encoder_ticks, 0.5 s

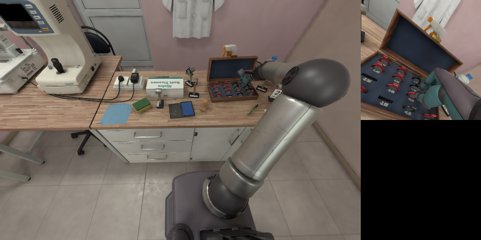R joints 41 36 15 82 21 26 -43, 634 -256 75, 9 0 -100, 99 -8 9, 0, tips 15 39 124, 17 53 126, 6 44 71, -10 40 63, -21 39 57. Torso joints 481. Base. Head -3 54. Camera 15 148 606, 58 -3 -81, -5 -100 0
2514,2456,2221,2983,2292,2346,1560,0,15,39,124,17,53,126,6,44,71,-10,40,63,-21,39,57,481,0,0,2048,2014,2667

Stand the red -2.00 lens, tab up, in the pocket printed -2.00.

2473,2345,2213,3102,2289,2321,1614,0,16,46,122,18,47,123,6,45,67,-10,41,60,-21,39,55,481,0,0,2048,2014,2667
